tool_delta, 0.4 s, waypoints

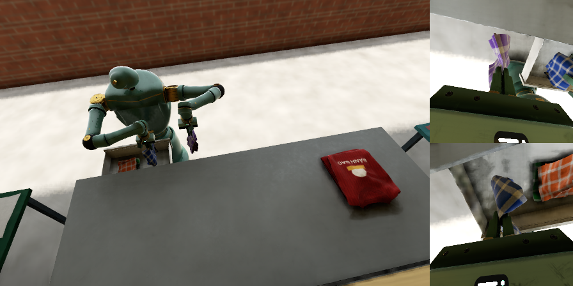R -481 1105 845, 0 100 0, -99 0 -15, 7. L -196 985 862, 0 100 0, -99 0 -14, 3. Base. Camera 1955, -3 78 62, 100 4 0

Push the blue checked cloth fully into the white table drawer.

R500500501 L500500500500499500497 B500499500
